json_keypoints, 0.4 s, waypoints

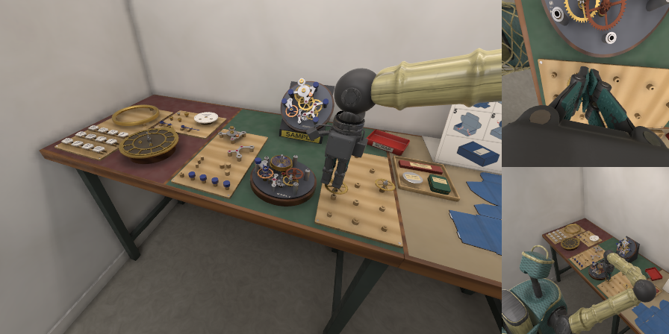R 615 -121 66, 0 -1 -100, 92 -40 0, 3. Base. Camera 136 14 452, 78 14 -61, 17 -99 0
{"arm": {"points": [615.2, -120.0, 185.6, 604.3, -116.4, 65.6, 625.1, -125.4, 65.6]}, "base": [0.0, 0.0, 0.000]}

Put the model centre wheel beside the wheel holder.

{"arm": {"points": [615.4, -120.9, 177.6, 605.7, -117.8, 57.6, 624.1, -125.7, 57.6]}}
